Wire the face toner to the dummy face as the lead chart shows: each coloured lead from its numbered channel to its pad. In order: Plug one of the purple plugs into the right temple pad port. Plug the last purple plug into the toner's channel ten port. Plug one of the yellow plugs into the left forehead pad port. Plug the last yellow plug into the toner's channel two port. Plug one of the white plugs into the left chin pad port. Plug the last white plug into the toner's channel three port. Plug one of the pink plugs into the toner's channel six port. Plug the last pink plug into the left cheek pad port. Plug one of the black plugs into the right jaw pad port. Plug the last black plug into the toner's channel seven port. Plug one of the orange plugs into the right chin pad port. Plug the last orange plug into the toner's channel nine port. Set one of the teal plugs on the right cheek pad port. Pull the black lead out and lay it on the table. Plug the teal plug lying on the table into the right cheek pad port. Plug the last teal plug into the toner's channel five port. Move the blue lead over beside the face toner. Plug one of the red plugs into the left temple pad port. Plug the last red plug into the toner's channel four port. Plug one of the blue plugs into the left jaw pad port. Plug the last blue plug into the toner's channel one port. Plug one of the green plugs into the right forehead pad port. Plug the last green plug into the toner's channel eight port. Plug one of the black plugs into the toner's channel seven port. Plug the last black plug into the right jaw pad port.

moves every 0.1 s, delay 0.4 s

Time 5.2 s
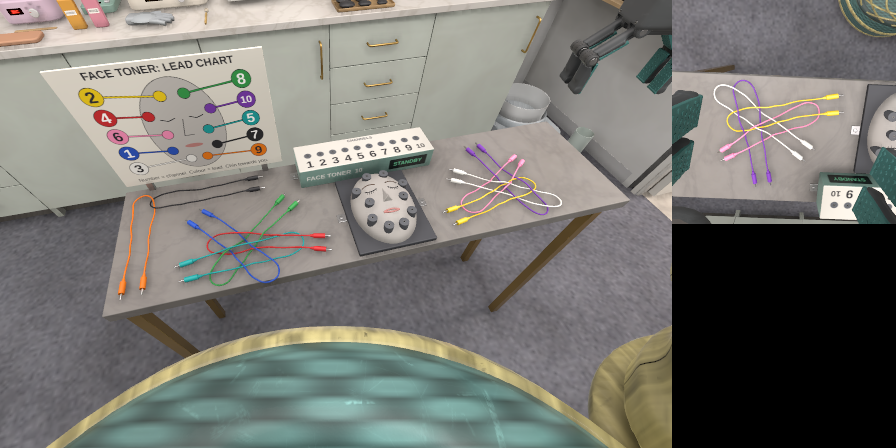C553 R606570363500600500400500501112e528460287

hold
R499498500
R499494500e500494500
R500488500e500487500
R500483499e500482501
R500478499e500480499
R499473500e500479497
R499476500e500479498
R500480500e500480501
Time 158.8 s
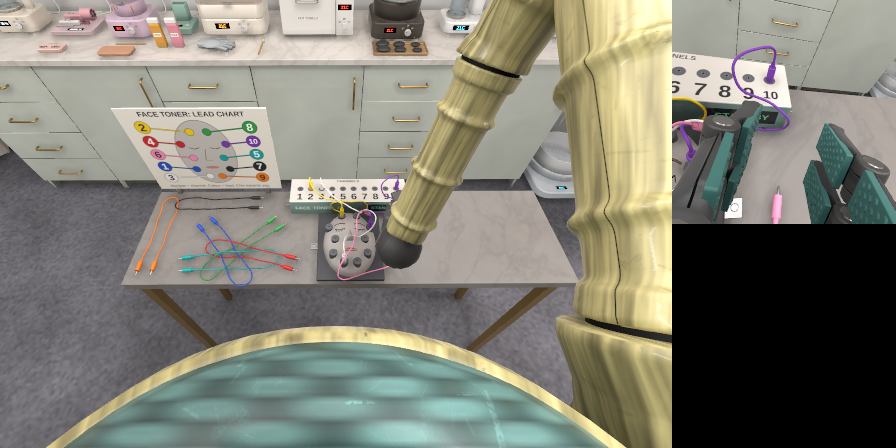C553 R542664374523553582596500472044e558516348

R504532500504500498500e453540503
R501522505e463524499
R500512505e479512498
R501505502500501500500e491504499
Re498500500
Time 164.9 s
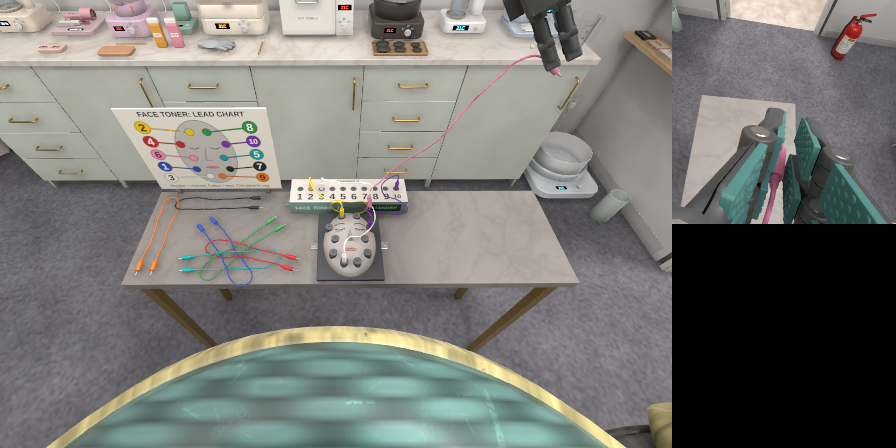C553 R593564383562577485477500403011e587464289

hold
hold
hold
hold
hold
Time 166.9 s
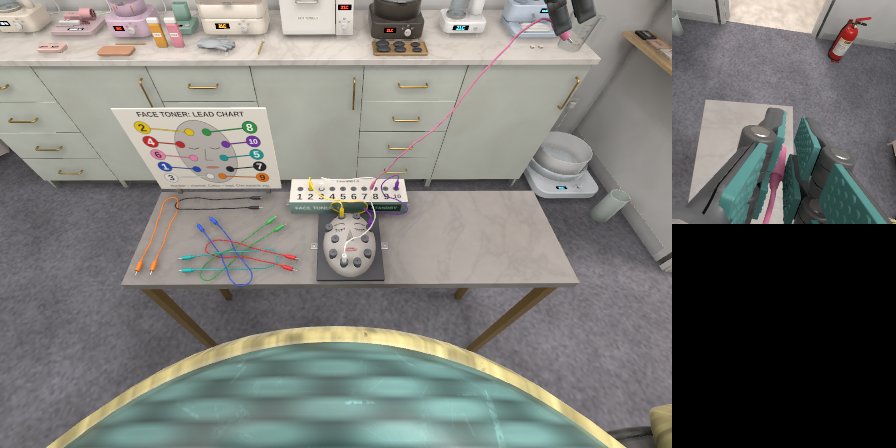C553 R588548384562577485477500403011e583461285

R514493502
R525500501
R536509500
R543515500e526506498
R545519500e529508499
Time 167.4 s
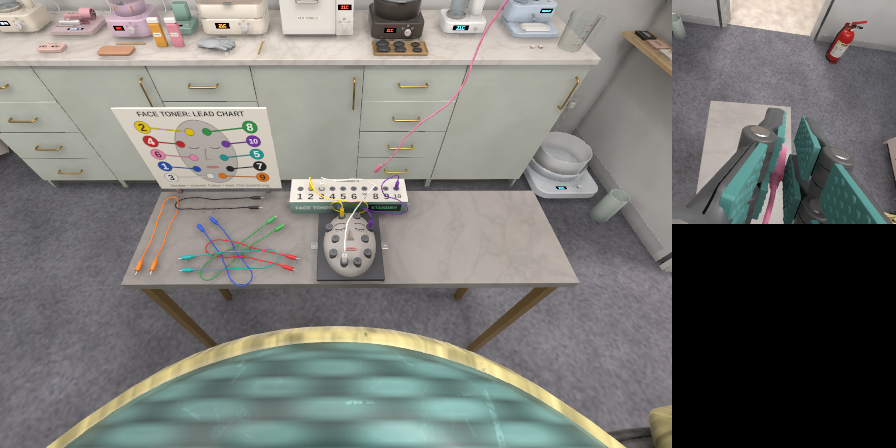C553 R584535386562577485476500403011e580460284

R544521500e526508499
R537520500e521508500
R528516500e516507500
R516509499
hold
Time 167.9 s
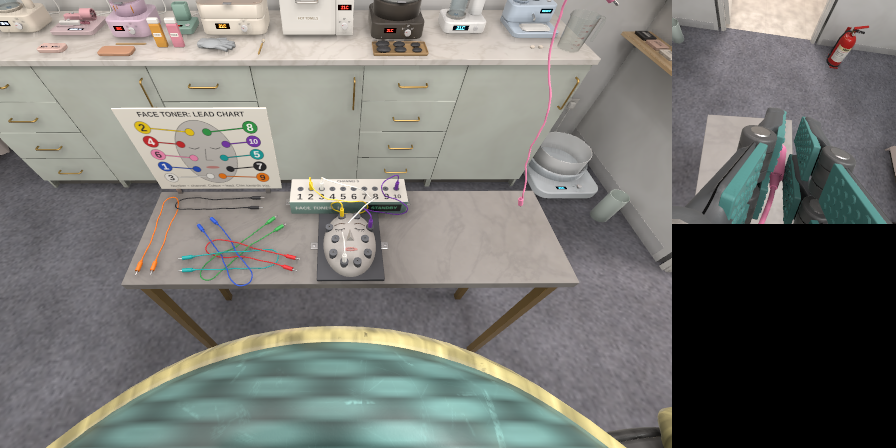C553 R604541386562577484476499403011e591463282

hold
hold
hold
hold
hold
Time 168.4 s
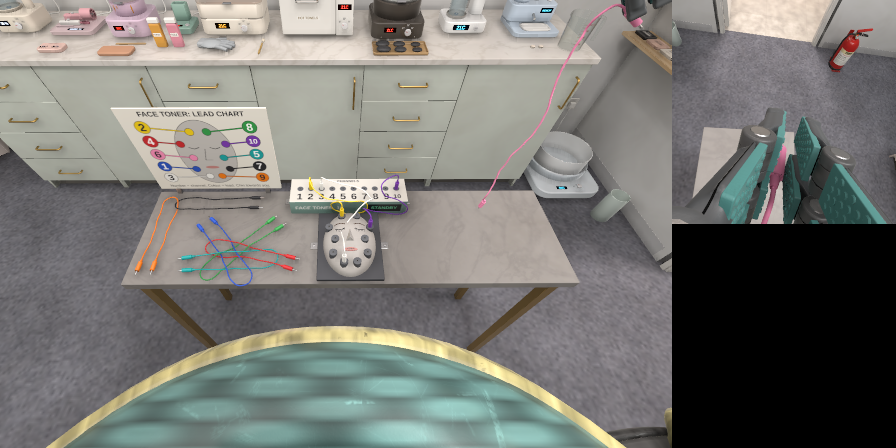C553 R617548386562577484476500403011e598465282

R499499500
R498499500
hold
hold
hold
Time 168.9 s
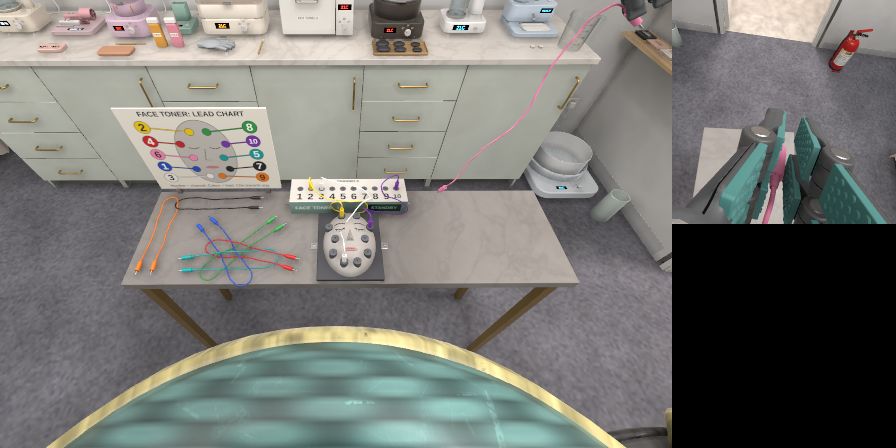C553 R617548386562577485476500403011e598465282

hold
hold
hold
hold
hold
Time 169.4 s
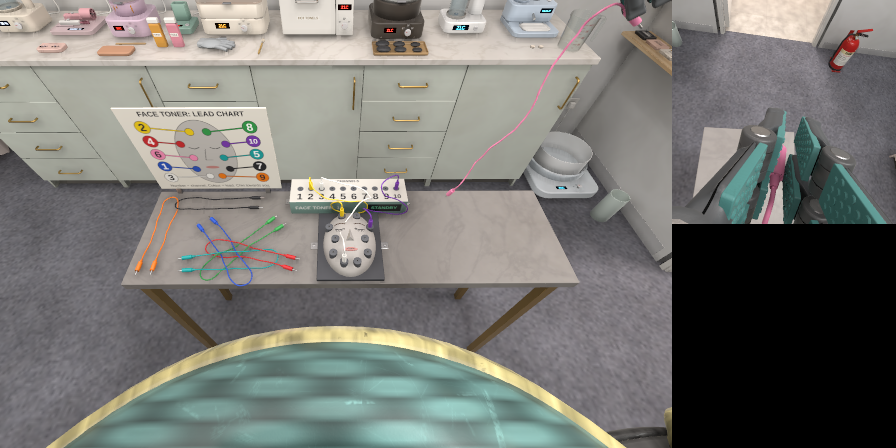C553 R617548386562577485476500403011e598465282

hold
hold
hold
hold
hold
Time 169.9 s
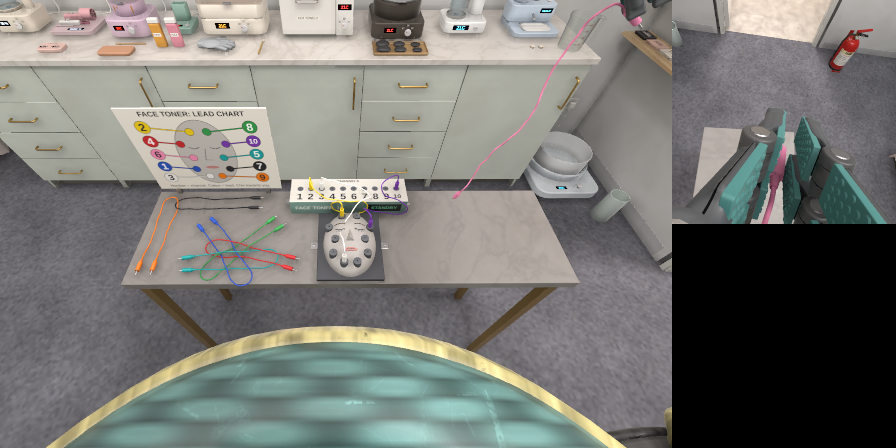C553 R617548386562577485476500403011e598465282

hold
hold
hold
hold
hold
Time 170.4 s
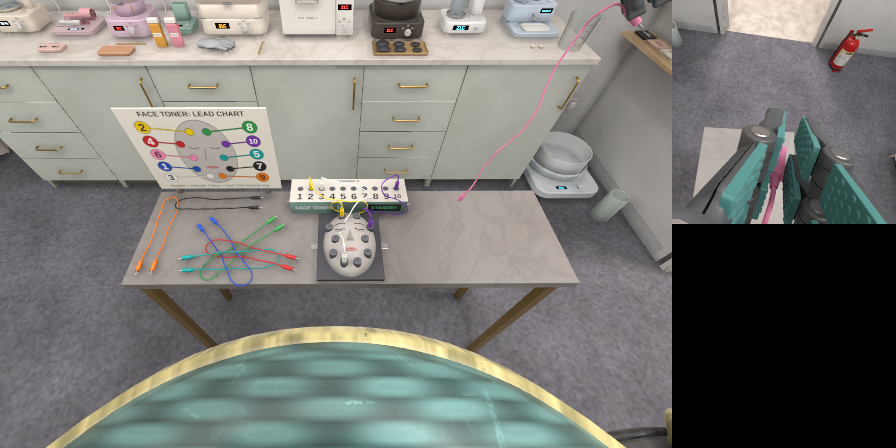C553 R617548386562577485476500403011e598465282

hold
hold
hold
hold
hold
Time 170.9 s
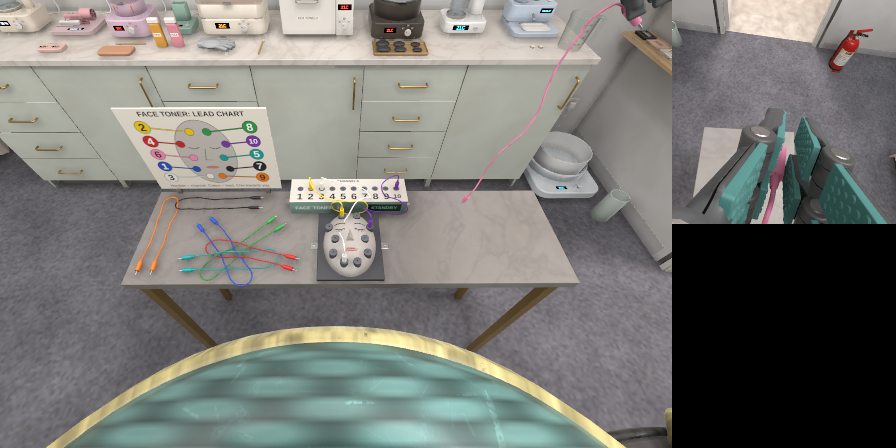C553 R617548386562577485476500403011e598465282

R508509500
R518520501501499501500
R528530502501497502500e524511502
R533536502501495503500e531515501
R532542502501492505500e534517499
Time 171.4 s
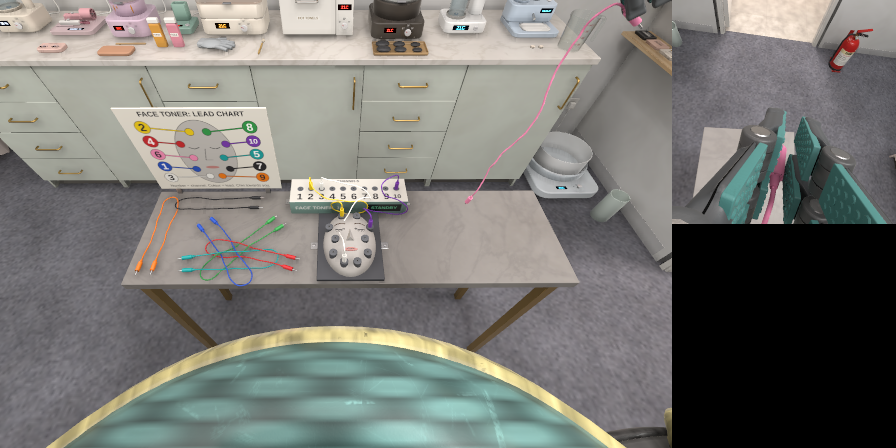C553 R617548386562577485476500403011e599466283

R526544504501490507500e535519498
R509544507501488508500e532520500
R490543511501486509500e527520504
R474537513501485510500e521518506
R464530513500484511500e517516507
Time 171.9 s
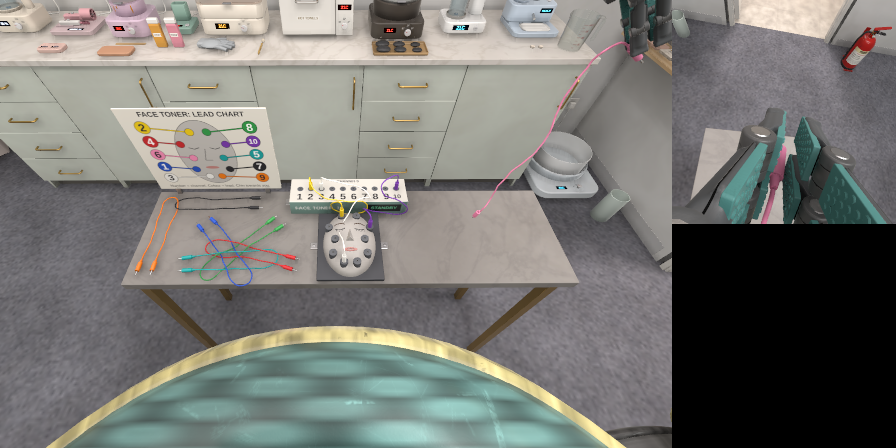C553 R632567387559581491485499401011e614474283

R458525513499484511500e514516509
R457525513499484511500
R457525514498484511500
R456525515497484511500
R455524515497484511500e508521521
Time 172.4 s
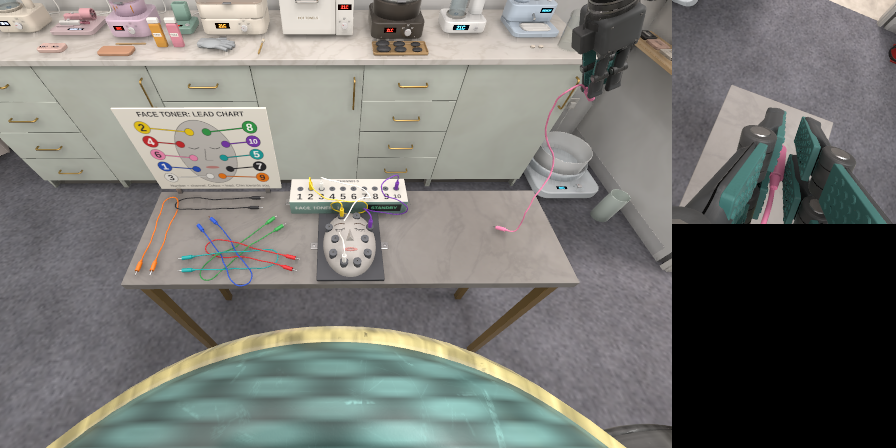C553 R623588393544590505512499401011e625484287

R454524514497484511500e507523523
R454524514496485511500e503524525
R454525514495485510500e500525528
R454525515494484510500
R454525515494484509500
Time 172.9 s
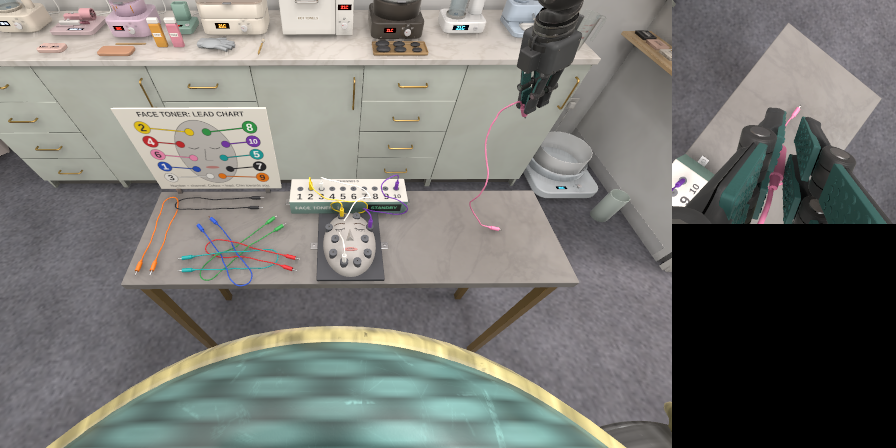C553 R603600401526596510538499408011e628491296

R454525514494484509500
R453525513494484509500
R452525513493485508500e485531535
R452525514492485507500
R452526514492484507500
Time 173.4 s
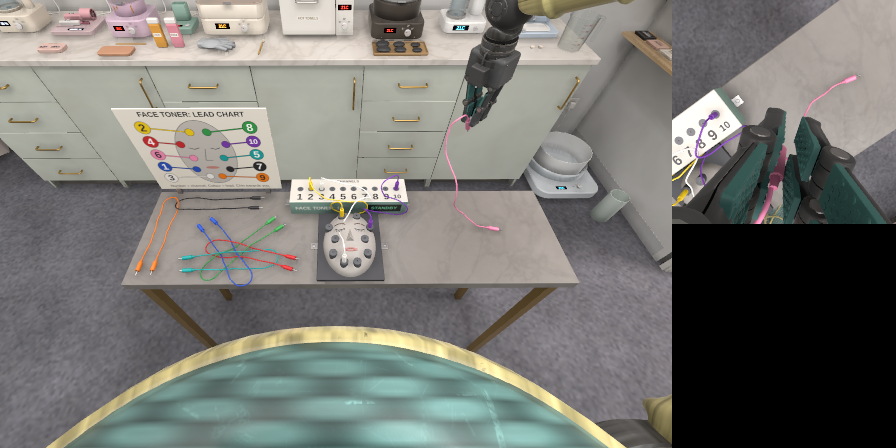C553 R576616410505600503565499424011e624507315

R453526513492484507500
R453526512492485506500
R453525512492486505500
R453526511493488504500e463535531
R454527511494490503500e462535528
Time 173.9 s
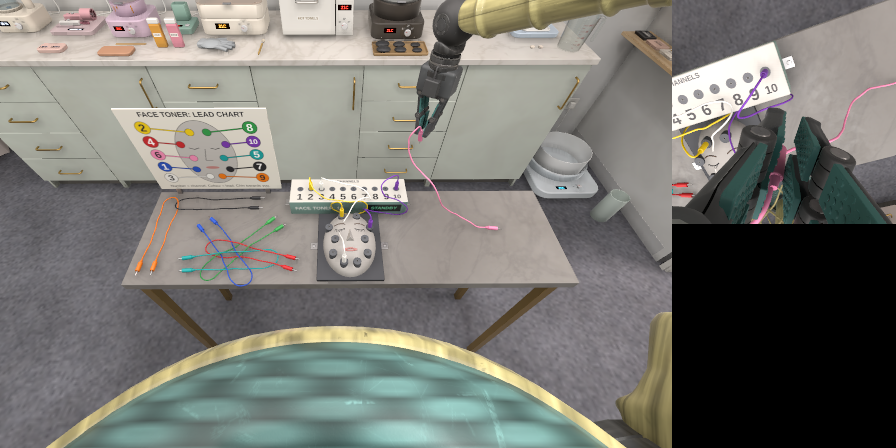C553 R552630418493599488585499447011e612523335

R456528510495491502500
R459530509496493502500
R470533506
R483534503500499500500
R494529501
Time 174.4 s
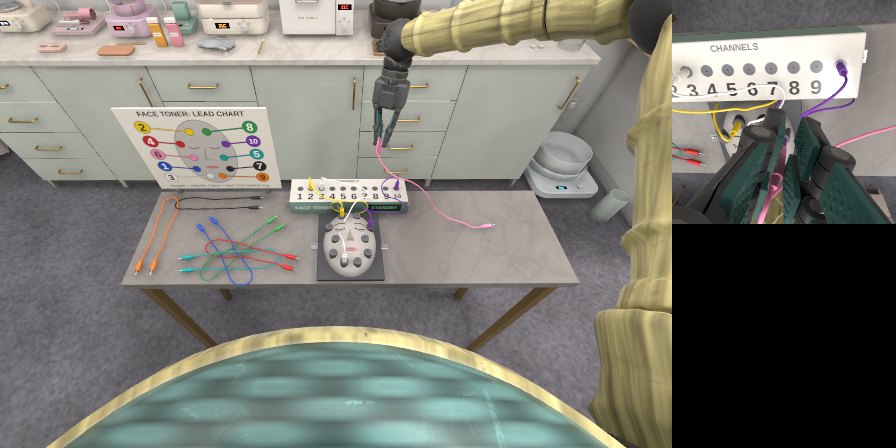C553 R527644425491596472595500468011e591542351

R499522500
R500511500
R500503500500500500500
hold
hold
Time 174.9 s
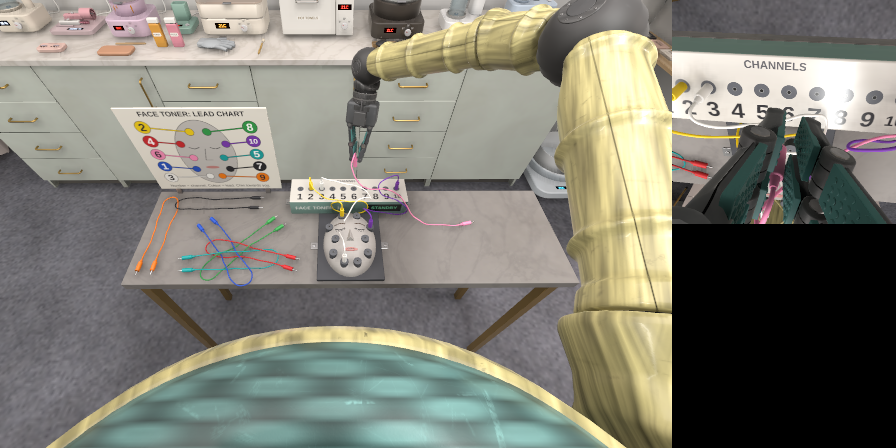C553 R516661427491595469596500473011e581553357

R501504499
R502511499
R501523499e500517503
R500531500
R500528500
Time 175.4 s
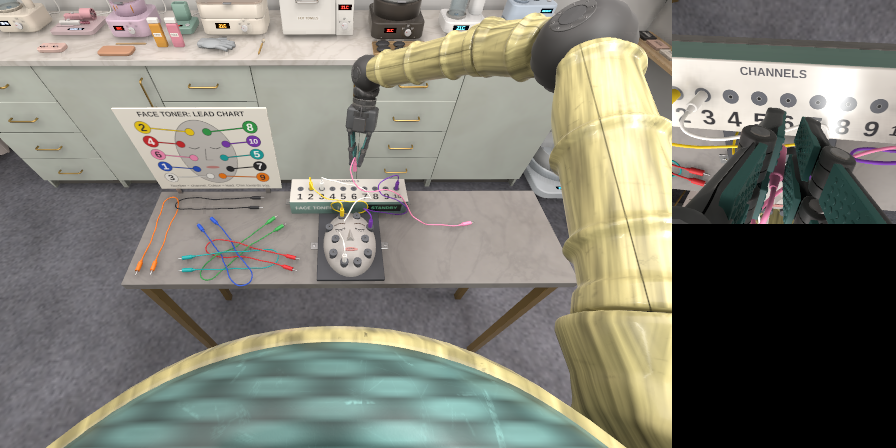C553 R516663428491595469596500473011e581554357

R500518500
R499511499
R499509499
R498509500
R499508500
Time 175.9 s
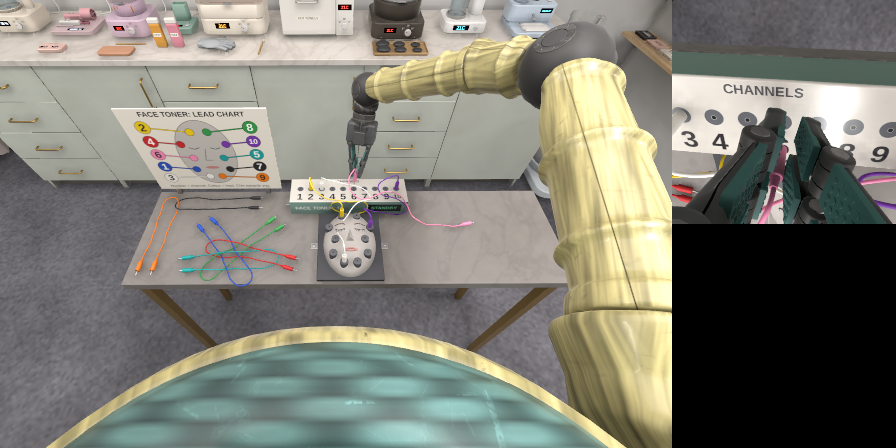C553 R516676427491594468596500473011e580563359

R499505499
hold
R500502499
hold
hold
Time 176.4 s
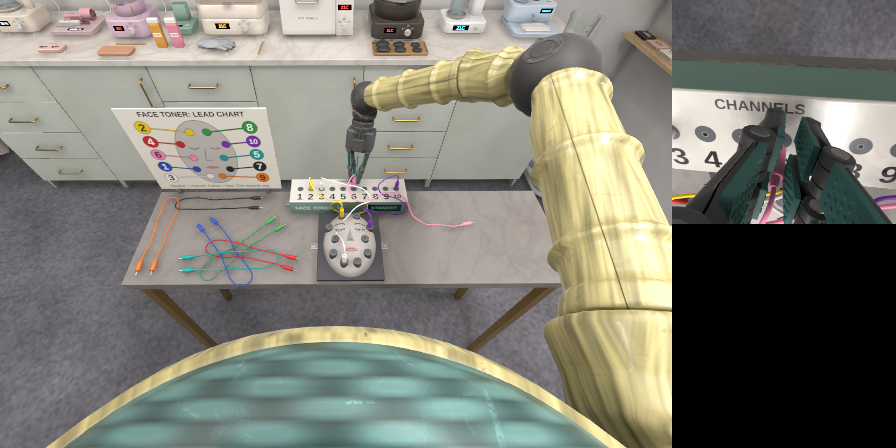C553 R516680427491594468596500473011e579566359

R500505499
R500509499
R500511499
R500511499
hold
hold
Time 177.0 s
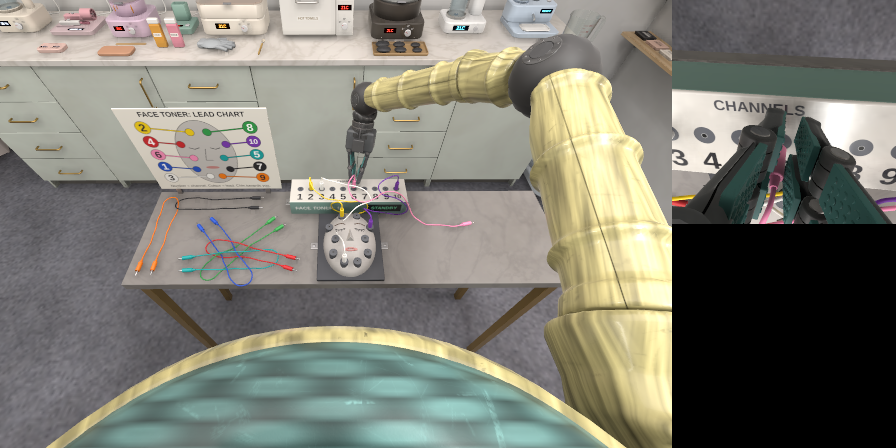C553 R516681428491595469596500473011e578566360

R501502499
R501499499
R501498499
hold
hold
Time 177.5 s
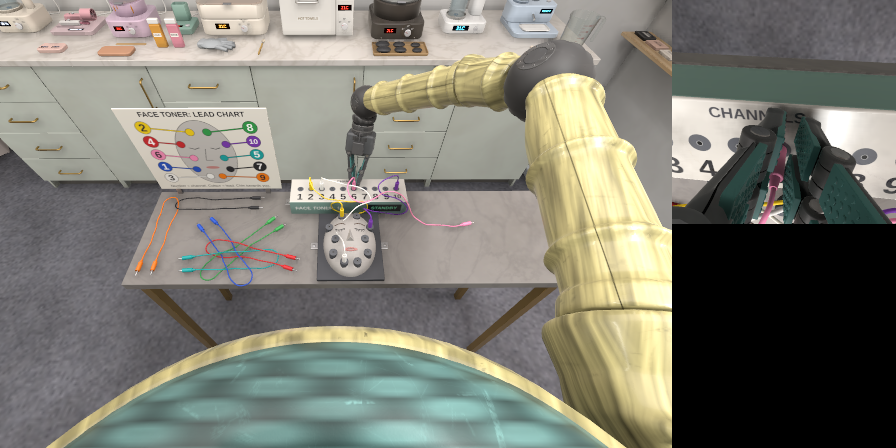C553 R516683428491594468596500473011e578567360

R501501500
R501502500
R501503500
R501503499500500500510
R501503499500500500509
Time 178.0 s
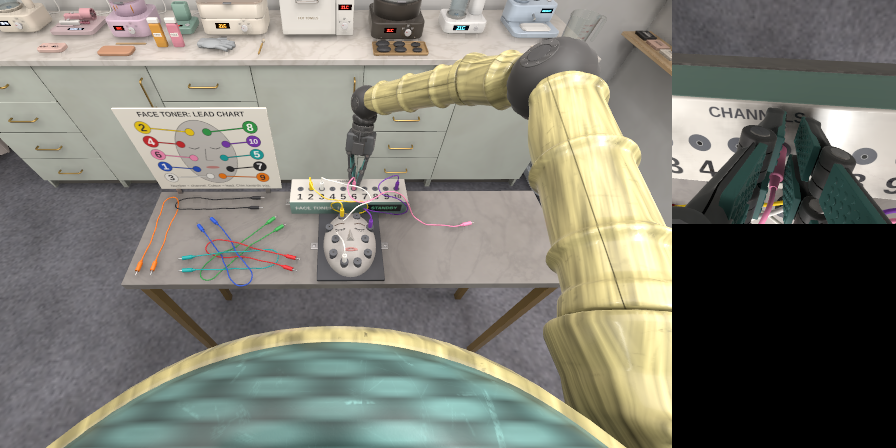C553 R516683427491595469596500473011e579567359

hold
hold
R499498501
R500486503
R502471506501500499524
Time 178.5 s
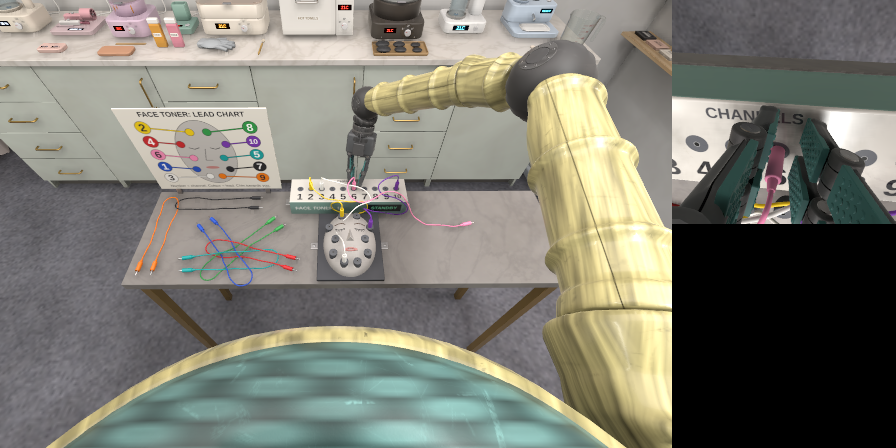C553 R516683427490594468596501473020e579568360

R507459504503501499500e514473494
R513455500504503499500
R522458496508506498500
R527463492512508496500
R529472489513509495500
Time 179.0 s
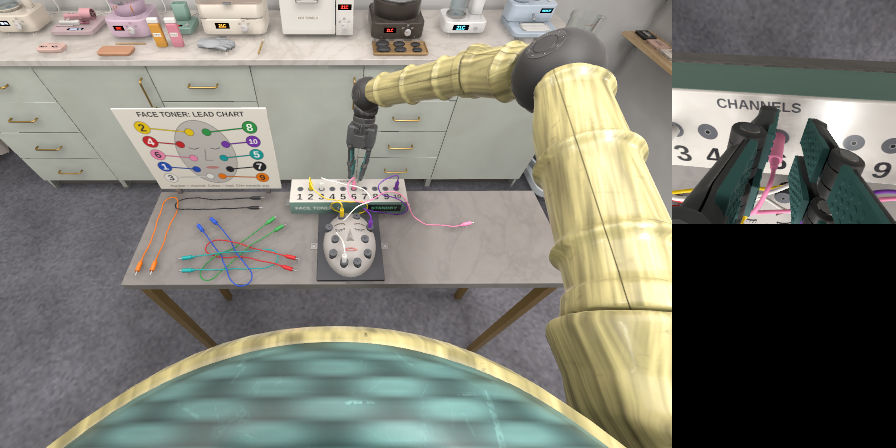C553 R518672429491595470596500472034e581560358

R528479488513510494500
R528485488513510493500
R529488488513510493500e510460480
R529491487513510492500e503462482
R529494487513510492500
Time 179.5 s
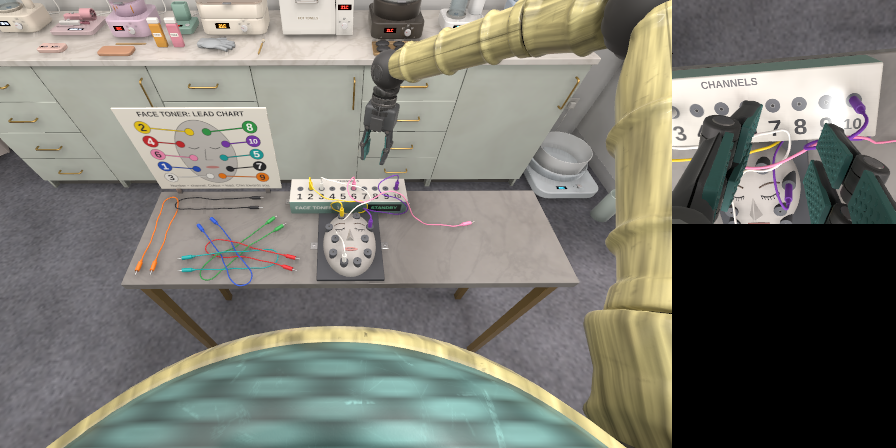C553 R531655425496600492591500458044e595534348

R528497487512509491500
R527499487512509490500
R526501487512510490500
R526503487511510490500e459474495
R526504487511510489500e456481498
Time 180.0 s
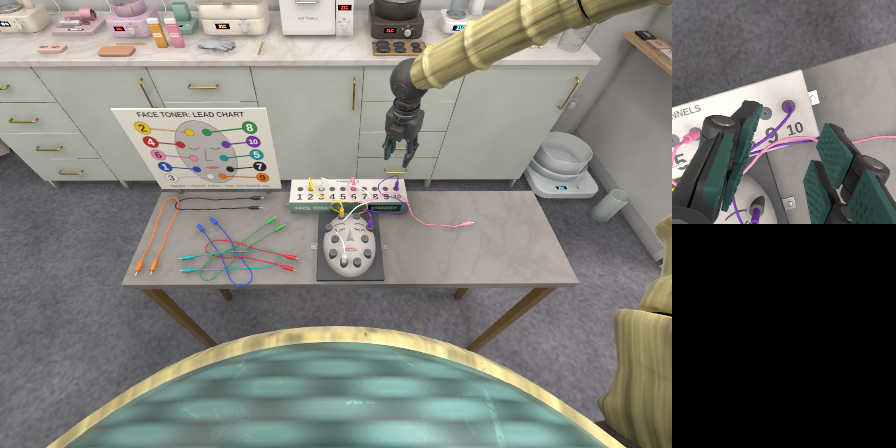C553 R547651417511598517581501442044e595513338

R526506487511510488500e454487501
R525508487510510488500e456495505
R523510488510510487500e460504509
R522512489510510487500
R522514489509510487500
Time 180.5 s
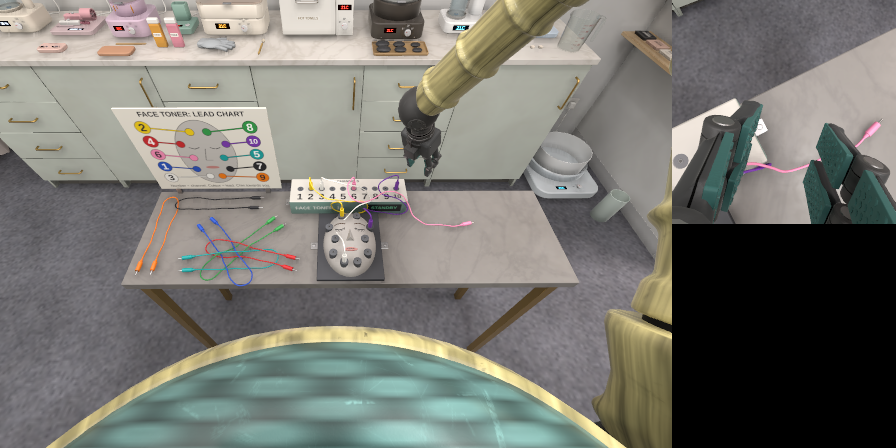C553 R561652411531590532571501429044e578501336

R521515489509510486500
R520516489509510486500
R518517490508510486500e472531518
R518519491507510486500e474536519
R517522491507510485500e473541520
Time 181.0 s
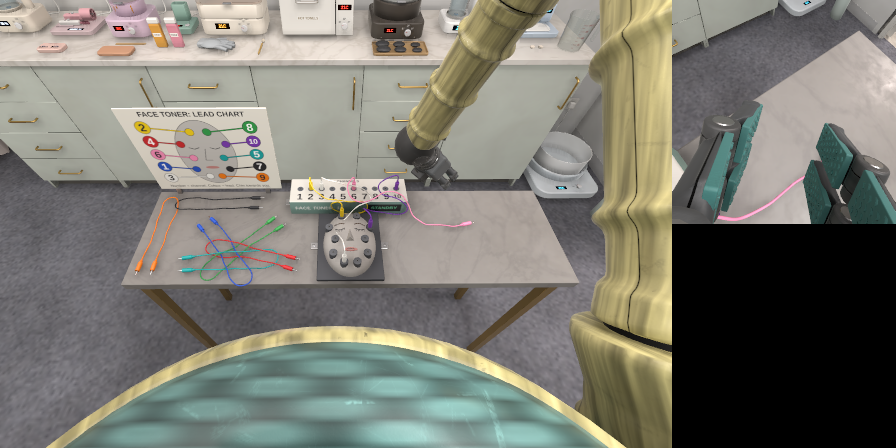C553 R575659403559571538555500416044e555506342

R517524491506510485500
R518529491505510485500
R519534492505509486500
R517537493504506490500e492555516
R515535495502504493500e500546512
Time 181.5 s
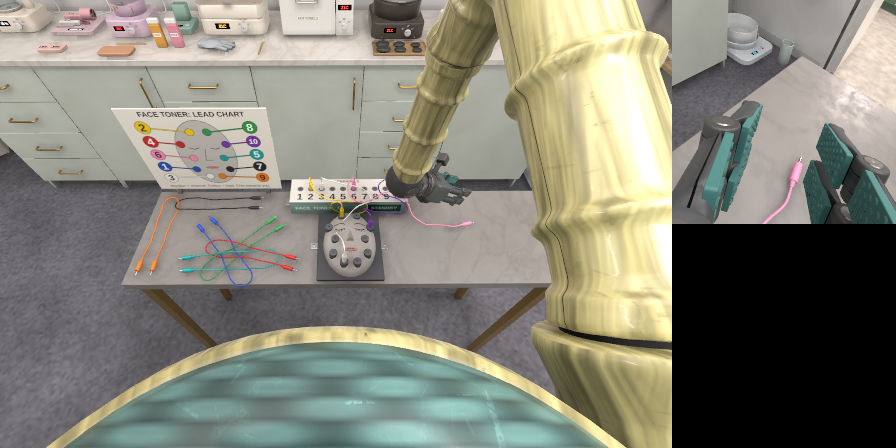C553 R585670398581549533538500408044e542525352

R512529497e502534508
R508521500e503522505
R503510501e504512503
R500503500e502503501
hold
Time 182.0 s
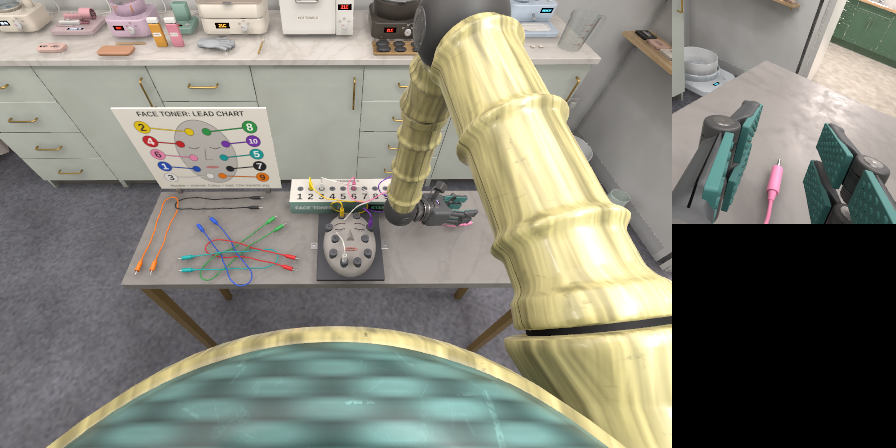C553 R594687395591533526528500404044e538550359

R501500499
R501501500500501500482
R504507499500502500500
R508513499500503500500
R508513499500503500500
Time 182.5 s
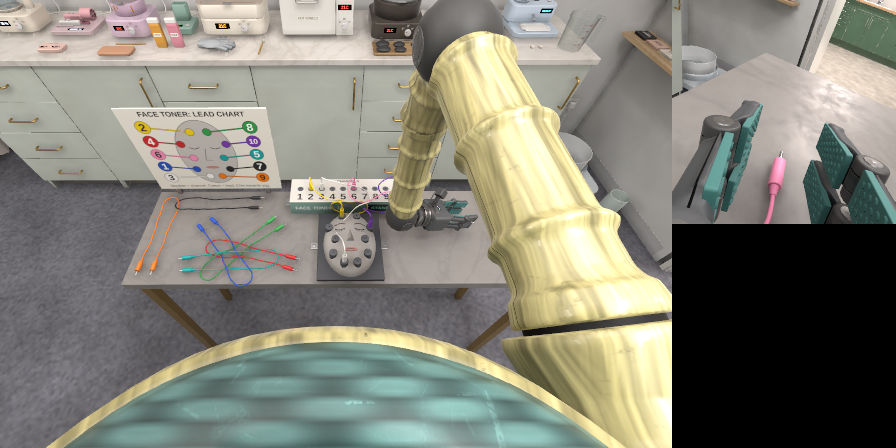C553 R596690395591533527528500404044e539553360

R504510500500502500500
R501506500500501500500
R500502500
hold
R500500500500500500485
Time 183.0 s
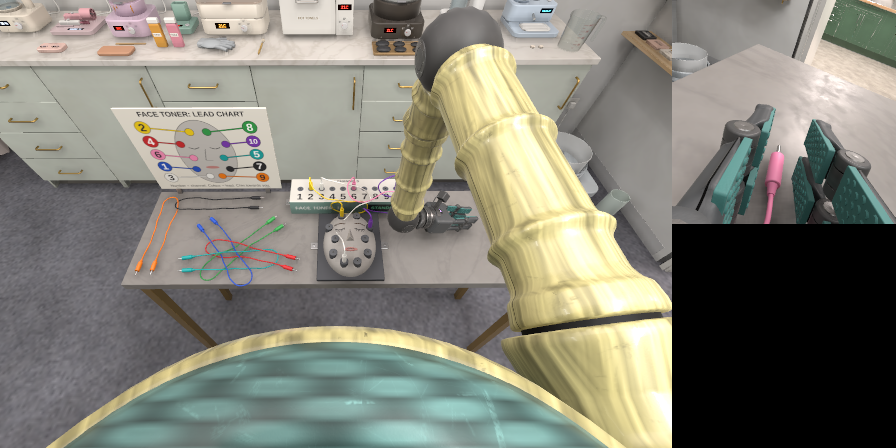C553 R599696395592533522524500403026e541559361

hold
hold
hold
R499501500
R500503500
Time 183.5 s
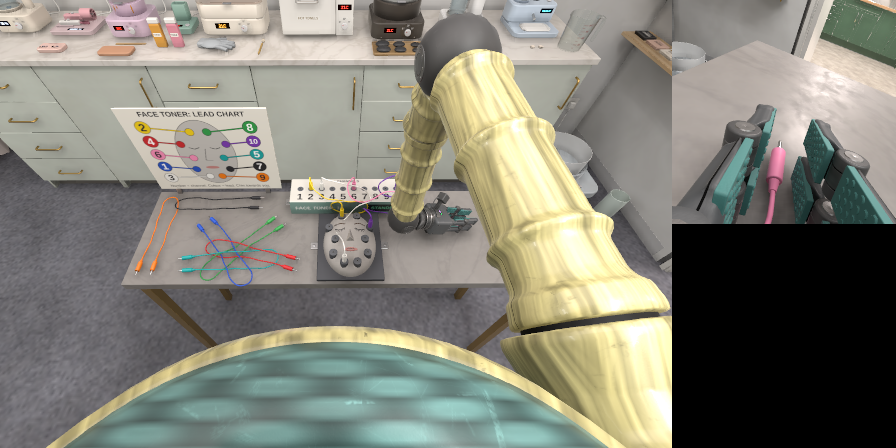C553 R599696395592533522523500403012e541559361

R500506500
hold
R500504499500500500494
R500504499500500501494
R500504500499500501494
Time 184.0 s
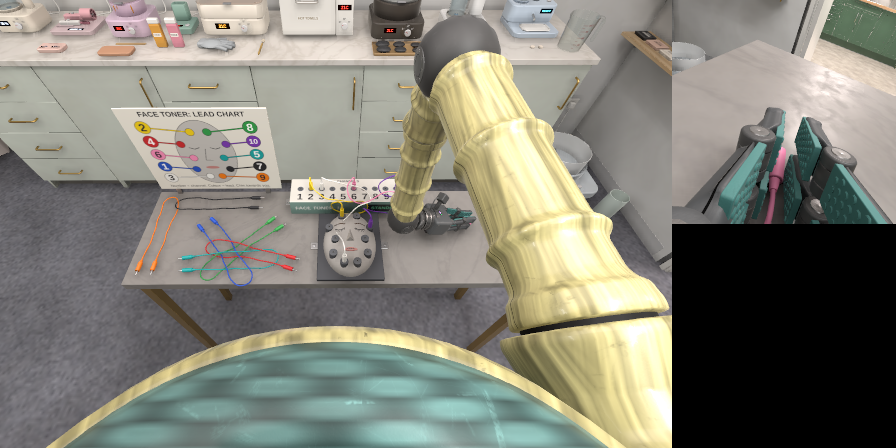C553 R599697395592533522523500403012e541560361

hold
hold
hold
R497491499e503490499
R493477498500499501500e499474496
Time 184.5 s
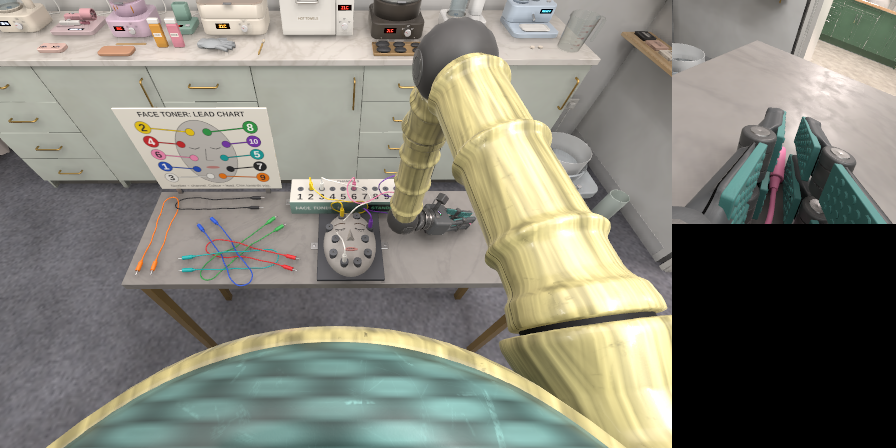C553 R599697395592532522523500403011e541561362

R488462496503499502500e496461493
R481455493505499504500e492452489
R479457492508500507500e495450487
R479463492511501510500e502453486
R480470492513502512500
R482475492513503513500
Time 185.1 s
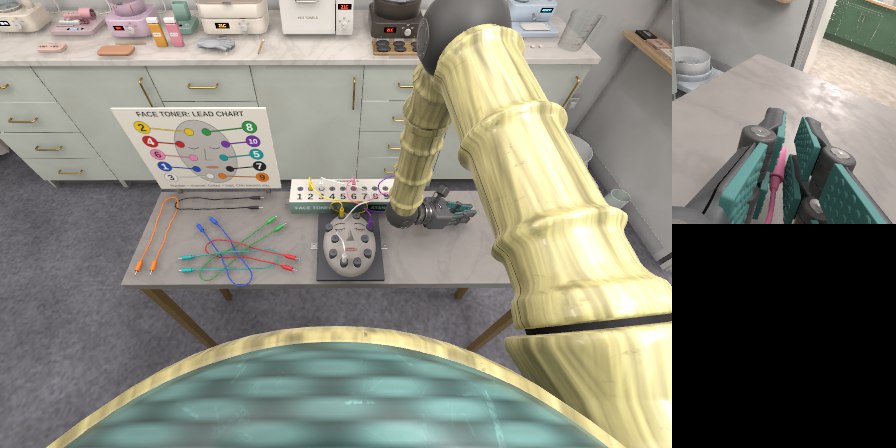C553 R594683393590535525525505403011e539545358

R481478493512504513500
R480480494512504513500
R481481494512504513500e516471487
R482482493511505514500
R482484492511505514500
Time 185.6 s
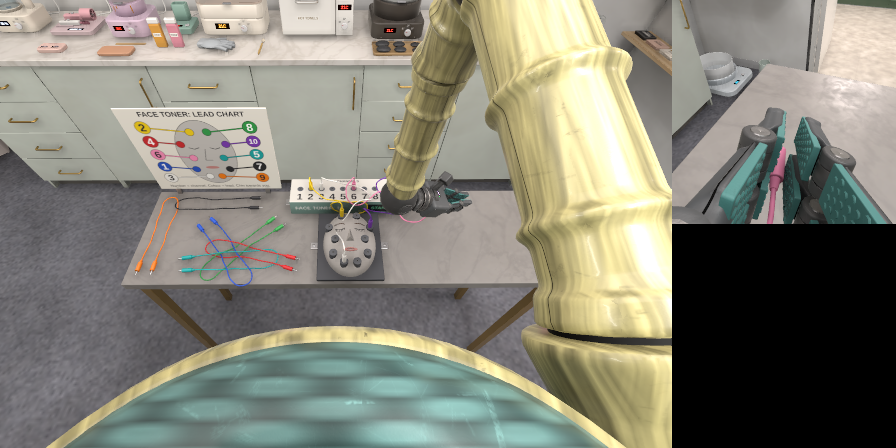C553 R582667389582547532518531407011e541522350

R480485492511505514500
R478485493510505514500
R478485493510505514500e521480487
R478487493510506515500
R478488493509506515500
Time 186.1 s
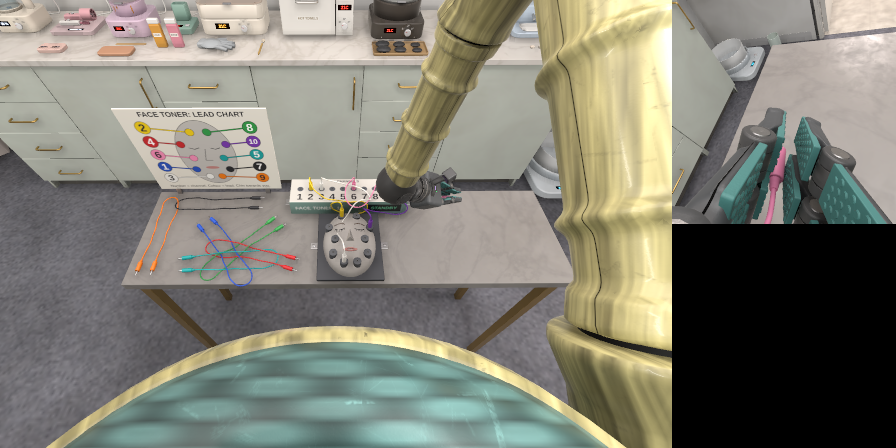C553 R573659386573558536501552415011e548510344

R477488493508506515500
R475489493508506515500
R474489493507507516500e524490490
R475490493507507516500e526493491
R475491493506507516500
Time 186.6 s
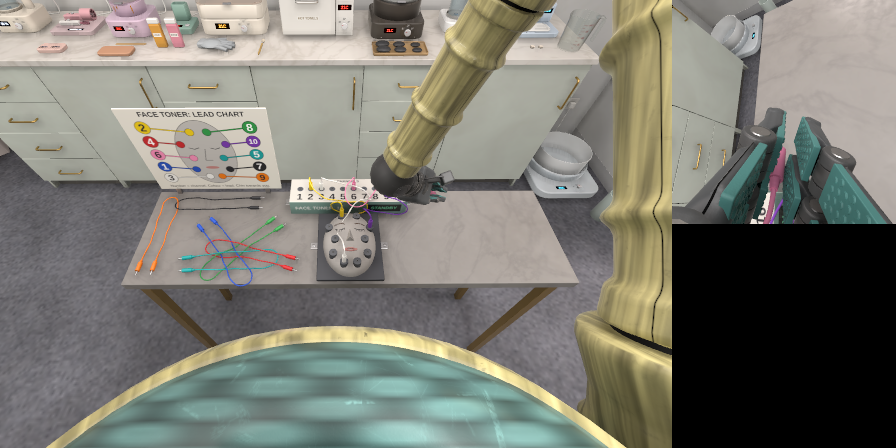C553 R560651382559569541477564427011e557499337

R473492493506507516500
R471493493505507516500
R470494492504507516500
R470495493503508517500e523504498
R470496493503508517500e523507500
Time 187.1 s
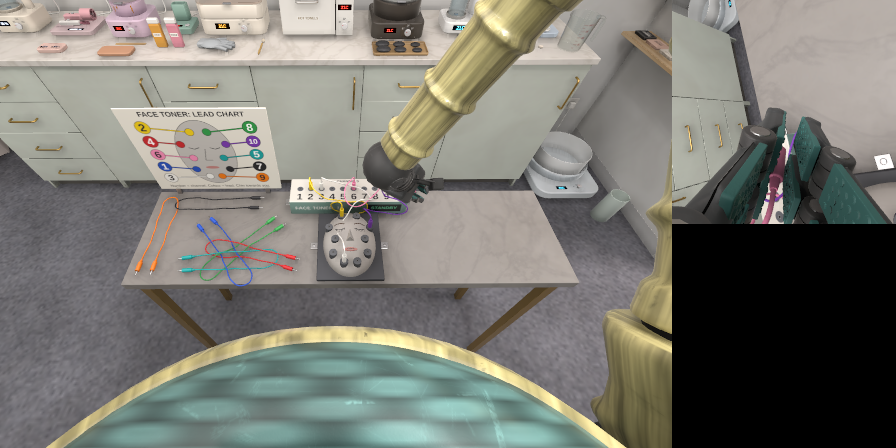C553 R544645378542579545446561442011e571493331

R469497493502508517500e519509502
R467499492501508516500e516511504
R465502492499508516500
R464507492498508516500
R461514492496508516500
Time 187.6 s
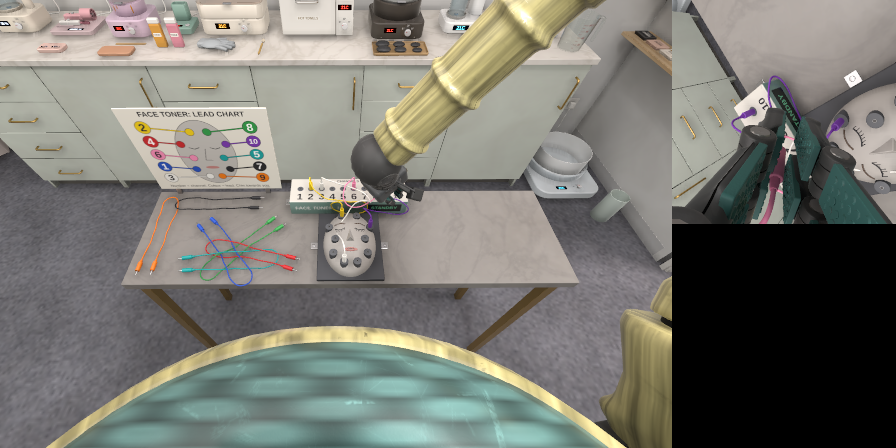C553 R528642374523586546422544456011e581495330

R459522492495507514500
R466529493494505512500
R476531495494504510500e504536521
R488523497494505510500
R497514500495505510500
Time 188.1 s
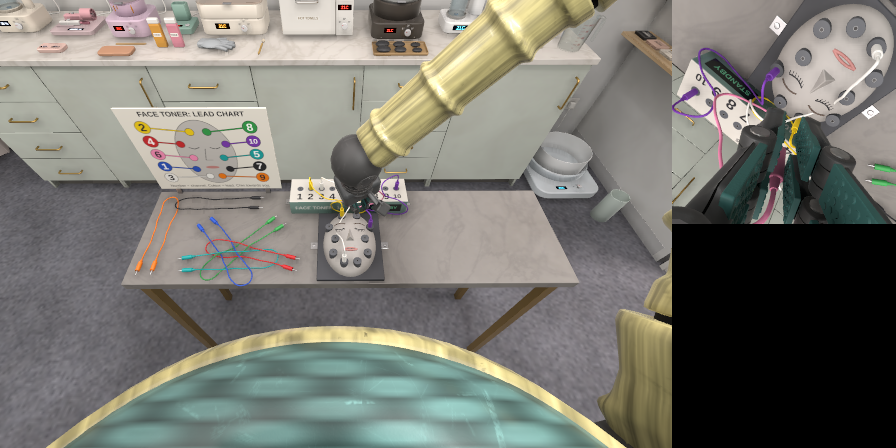C553 R509646370506591541408521467011e584502335

R500514500497503506500
R499517499499501502500
R498512499
hold
R501500500
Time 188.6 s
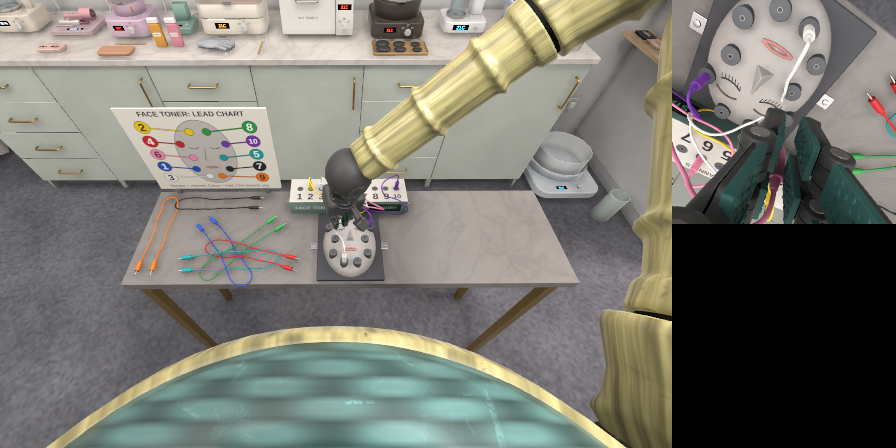C553 R500659369492595532403500475011e588519344

R502500500
R501500500
hold
R499501500
R498505500
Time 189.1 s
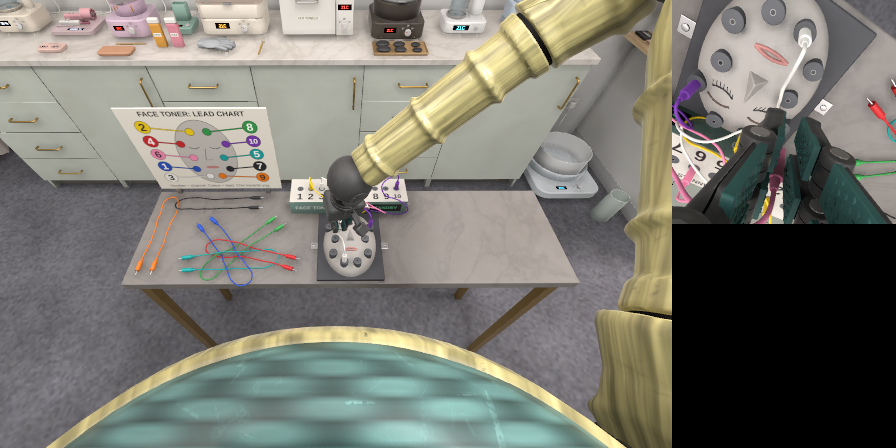C553 R500662369492595531403500475011e588521345

R497512500
R498525500
R499532500
R499528500
R500518500
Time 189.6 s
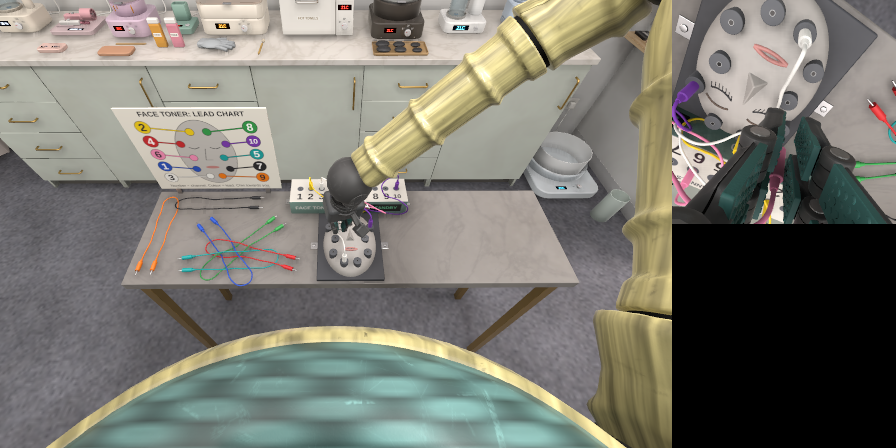C553 R500665369492595531403500475011e587524346

R500511499
R499509499
R499509500
R500508500
hold
